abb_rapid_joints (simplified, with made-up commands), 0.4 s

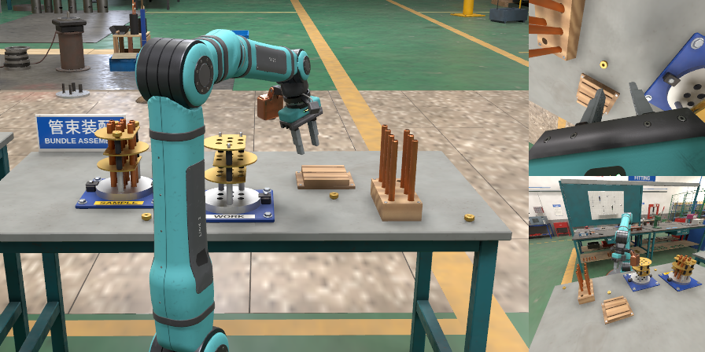R joints 44 -5 108 -9 64 -60, 462 -433 165, 7 -26 -96, -32 91 -27, 44. Base. Camera -1176 277 680, 89 -32 -32, -34 -94 0
MoveAbsJ [44.2,-5.2,107.7,-8.7,64.3,-60.3], v10, fine, tool0;
g_MoveTo 43.8;
Set_base [0.0,0.0,0.0];

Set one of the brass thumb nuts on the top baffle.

MoveAbsJ [51.2,6.8,102.4,-0.2,70.0,-71.8], v300, fine, tool0;
Set_base [0.2,-0.1,0.0];
